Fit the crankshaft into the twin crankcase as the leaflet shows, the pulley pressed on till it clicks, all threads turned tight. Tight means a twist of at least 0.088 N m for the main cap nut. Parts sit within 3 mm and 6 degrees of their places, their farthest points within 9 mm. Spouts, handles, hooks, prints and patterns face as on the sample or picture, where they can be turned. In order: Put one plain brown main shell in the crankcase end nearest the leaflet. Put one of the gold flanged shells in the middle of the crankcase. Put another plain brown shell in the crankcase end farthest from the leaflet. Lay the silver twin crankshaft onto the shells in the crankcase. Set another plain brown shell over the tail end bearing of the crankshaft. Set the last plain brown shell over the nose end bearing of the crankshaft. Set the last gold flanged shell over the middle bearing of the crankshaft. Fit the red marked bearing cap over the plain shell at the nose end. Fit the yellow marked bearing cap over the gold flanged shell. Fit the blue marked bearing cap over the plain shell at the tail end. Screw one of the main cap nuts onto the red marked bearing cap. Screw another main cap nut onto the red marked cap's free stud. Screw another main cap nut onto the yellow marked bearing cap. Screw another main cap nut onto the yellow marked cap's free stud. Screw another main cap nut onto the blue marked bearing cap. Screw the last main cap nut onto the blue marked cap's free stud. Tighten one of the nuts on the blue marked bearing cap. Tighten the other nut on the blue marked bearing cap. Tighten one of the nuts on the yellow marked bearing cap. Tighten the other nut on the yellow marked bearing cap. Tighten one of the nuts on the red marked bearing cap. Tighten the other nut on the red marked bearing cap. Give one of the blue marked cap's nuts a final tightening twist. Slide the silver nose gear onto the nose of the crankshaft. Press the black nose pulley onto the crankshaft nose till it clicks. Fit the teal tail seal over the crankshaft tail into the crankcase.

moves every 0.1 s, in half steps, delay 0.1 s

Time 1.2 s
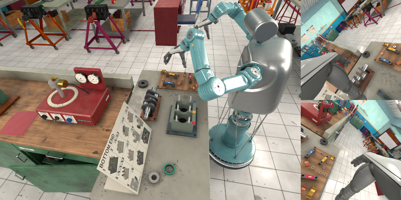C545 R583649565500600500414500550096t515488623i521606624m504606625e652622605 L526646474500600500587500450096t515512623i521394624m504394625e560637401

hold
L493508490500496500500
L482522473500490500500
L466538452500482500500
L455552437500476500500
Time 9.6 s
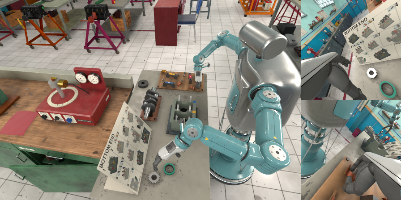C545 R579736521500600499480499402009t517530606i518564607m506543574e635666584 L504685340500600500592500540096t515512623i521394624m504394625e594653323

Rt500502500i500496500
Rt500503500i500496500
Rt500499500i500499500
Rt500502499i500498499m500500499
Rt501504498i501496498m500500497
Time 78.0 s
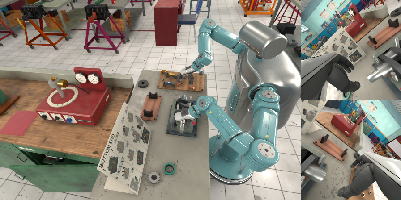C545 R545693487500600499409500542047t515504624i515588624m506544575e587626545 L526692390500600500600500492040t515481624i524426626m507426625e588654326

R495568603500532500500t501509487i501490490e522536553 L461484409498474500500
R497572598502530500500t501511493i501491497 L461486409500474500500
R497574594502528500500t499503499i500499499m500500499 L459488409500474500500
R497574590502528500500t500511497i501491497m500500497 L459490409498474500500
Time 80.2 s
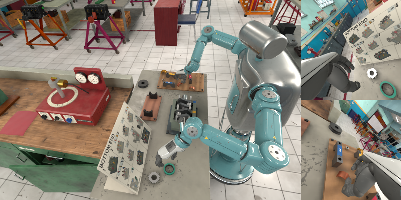C545 R543727530500600500437500577017t517525606i517570607m506543574e595646564 L504684340500600500591500540040t515481624i524426626m507426625e593653323

R500518500t500502500i500498500
R500512500t500505500i500496500
Ri501495500
Ri500495500
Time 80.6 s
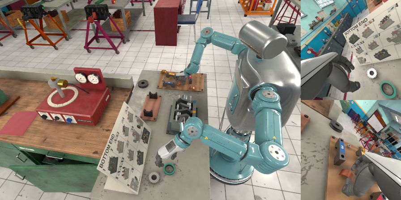C545 R543731530500600500437500578014t517526606i517568607m506543574e595649564 L504684340500600500591500540040t515481624i524426626m507426625e593653323

Ri500495500
Ri500495500
Rt501502500i501495500
Rt501503500i501495500
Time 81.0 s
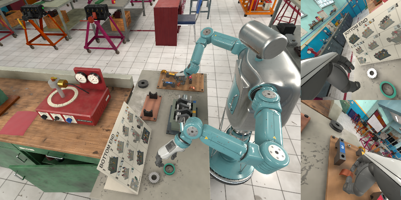C545 R543731530500600500437500578008t517530606i518562608m506543574e595649564 L504684340500600500591500540040t515481624i524426626m507426625e593653323

Rt500500499i500499499m500500499
Rt500502498i500497498m500500498
Rt500504498i500496497m500500497
Rt501506498i501495498m500500497
Ri501494497m500500497
R500502500m500500497
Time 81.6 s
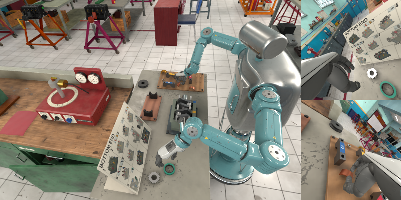C545 R543731530500600500437500578007t517531606i518562608m506543572e595649564 L504684340500600500591500540040t515481624i524426626m507426625e593653323

Rt500505498i501493497m500500497
R500500500
R500492500m500500497
R500484500
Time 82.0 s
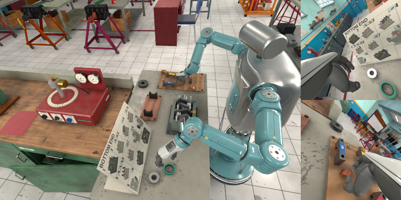C545 R543731530500600500437500578007t518531607i518562608m506543568e595648564 L504684340500600500591500540040t515481624i524426626m507426625e593653323

R504480496t500505497m500500497e502482500
R509482491
R517490485m500501498 L500500500
R519496483500498500500
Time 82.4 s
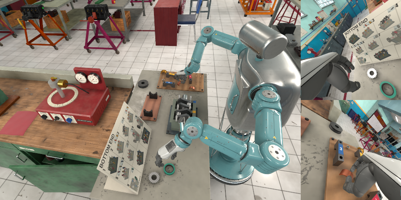C545 R544727529500600500437500578007t518531607i518561608m506543565e595646564 L504684340500600500591500540040t515481624i524426626m507426625e593653323

R513500487
Rm500501498
hold
hold
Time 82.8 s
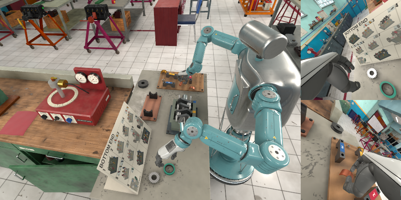C545 R547727526500600500436500577008t518531607i518561608m506545563e595646564 L504684340500600500591500540040t515481624i524426626m507426625e593653323

hold
R500510502496500502500
R500518502494500504500
R500520502494500502500
R500518502496500502500t500504498i501495498
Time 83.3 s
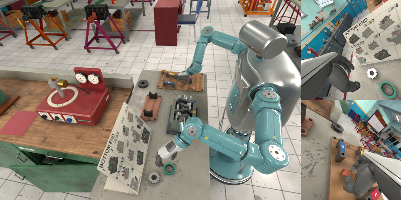C545 R547728527499600499436501577008t518531607i518561608m506545562e595647565 L504684340500600500591500540040t515481624i524426626m507426625e593653323

R500510502t500501499i500498499
Rt500499500i500501500
Rt500498500
Rt500497500i500502500
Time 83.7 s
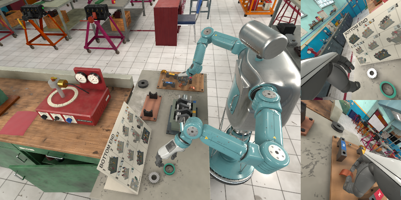C545 R547731527497600496436501577008t518531607i518562608m506545562e596649565 L504684340500600500591500540040t515481624i524426626m507426625e593653323

Rt500497500i500503500
Rt499494501i499507500m500499502
Rt499496500m500499506
hold
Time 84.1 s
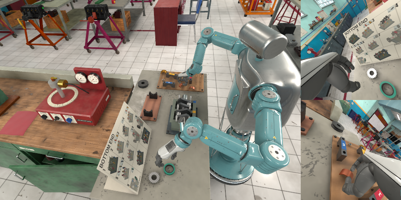C545 R547731527498600496436501577012t518528607i518564608m506545562e596649565 L504684340500600500591500540040t515481624i524426626m507426625e593653323

Rm500500506
Rm500500506
Rm500500505
Rm500500504
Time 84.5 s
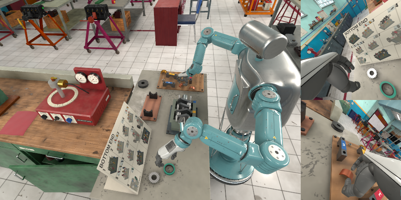C545 R547731527498600496436501577018t517524607i517570608m506544570e596649565 L504684340500600500591500540040t515481624i524426626m507426625e593653323

hold
hold
R500488500
R500474500
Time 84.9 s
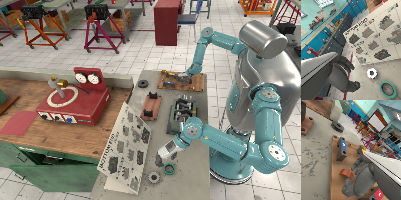C545 R547731527498600496436501577018t517524607i517570608m506544574e596649565 L504684340500600500591500540040t515481624i524426626m507426625e593653323

R500468500500494500500
R500470500500484500500t500498500i500502500e515476509
R500480502500468498500t499492500i499508499e525478518
R498490502500452498500t498490503i498510502
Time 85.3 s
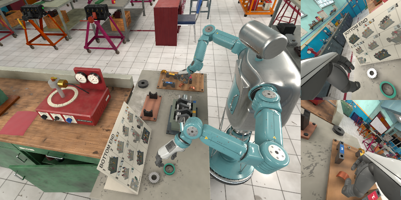C545 R547725527498600496432501574018t517524607i517570608m506544574e598645567 L504684340500600500591500540040t515481624i524426626m507426625e593653323

R498496500500440500500e551510540
R498496500498434500500
R498496502498432500500e561516540
R496496502498430500500
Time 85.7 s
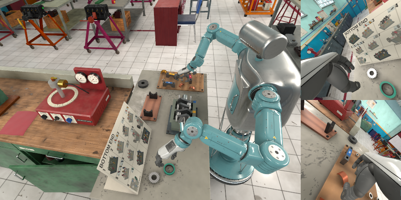C545 R546724527501600495406502534033t515514609i515580610m506544574e608645574 L504684340500600500591500540040t515481624i524426626m507426625e593653323

R496498502496430500500e548510525
R498498500496430500500e539508519
R500498500496432500500e529510514
R498500500496434500500e515508507
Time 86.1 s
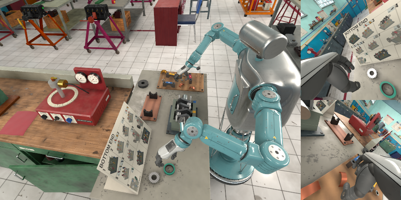C545 R546723527503600494401502484033t515514610i515580610m506544574e618647580 L504684340500600500591500540040t515481624i524426626m507426625e593653323

R496500502496440500500
R496500502498448502500
R498500500498460502500
R500502500498474500500
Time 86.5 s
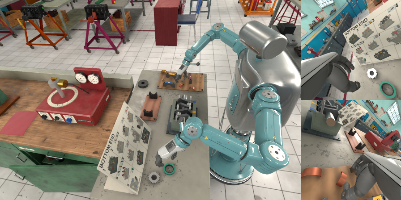C545 R545723528505600494416501446033t515514610i515580610m506544574e619648580 L504684340500600500591500540040t515481624i524426626m507426625e593653323

R502502500498486500500
hold
R500500500
hold
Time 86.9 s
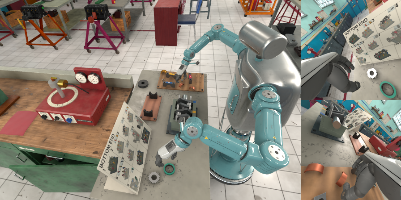C545 R545723528505600493421500439033t515514610i515580610m506544574e619650580 L504684340500600500591500540040t515481624i524426626m507426625e593653323

hold
hold
R500512500
R498526498
R498532500502498500500
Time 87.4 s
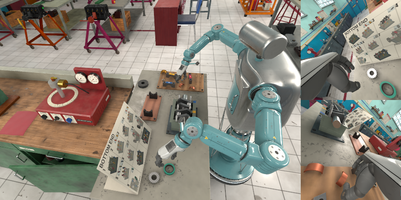C545 R545725527505600493421500439033t515514610i515580610m506544574e619650580 L504684340500600500591500540040t515481624i524426626m507426625e593653323

R498532500
R500532500500500500500
R502532500
R500528500
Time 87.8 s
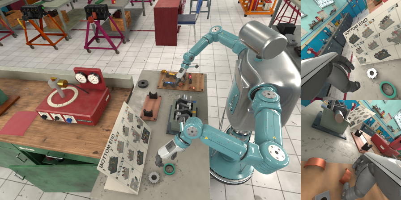C545 R545732527505600493421500438033t515514610i515580610m506544574e616653579 L504684340500600500591500540040t515481624i524426626m507426625e593653323

R500524500t501502497i501498497e490504495
R500516500t501504497i501495497
Rt501505498
R500506500t501504499i501496500
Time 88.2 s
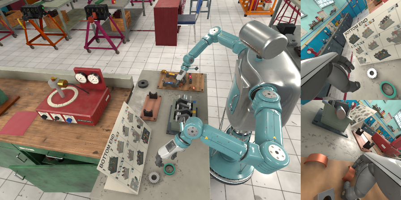C545 R545736527505600494421500438029t516516607i516577608m506544574e615654579 L504684340500600500591500540040t515481624i524426626m507426625e593653323

Rt501505499i501495500
Rt500502500i500499500
Rt500502500i500498500m500500499
Rt500504499i500496499m500500497
Rt500506499i500495498
Rm500500497
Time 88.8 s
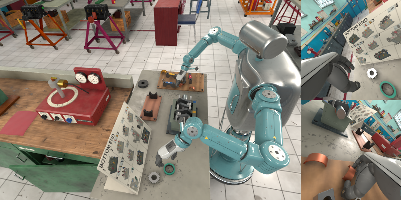C545 R545736527505600493421500438026t516518606i516575607m506544573e615654579 L504684340500600500591500540040t515481624i524426626m507426625e593653323

Rm500500497
Ri501494499m500500497
hold
R500500500m500500497
R500490500
